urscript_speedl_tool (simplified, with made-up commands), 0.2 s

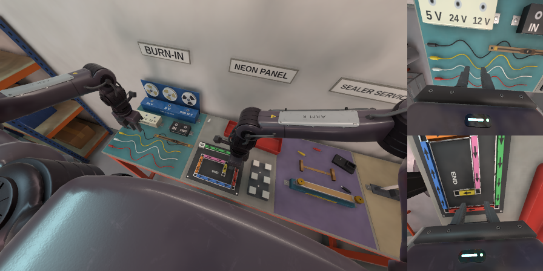R 132 586 233, 0 100 1, 33 -1 95, 42. L -333 551 395, 0 100 0, 95 0 -32, 26. Base. Camera 1474, 0 84 54, 100 0 0

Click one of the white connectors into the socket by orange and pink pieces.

right: speedl(in_tool([-0.271, -0.033, 0.000, 0.00, 0.00, 0.00]), a=5)
right: rq_move(158)
left: speedl(in_tool([0.000, 0.002, -0.001, 0.00, 0.00, 0.00]), a=5)
left: rq_move(195)
set_base([0.000, 0.000, 0.00])
